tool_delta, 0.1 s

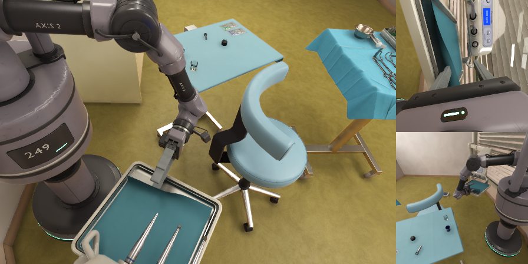R -50 604 275, -35 19 -92, 1 -98 -20, 66. Camera 665, 8 80 60, 99 -11 0

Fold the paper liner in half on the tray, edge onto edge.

R500500502501492505500
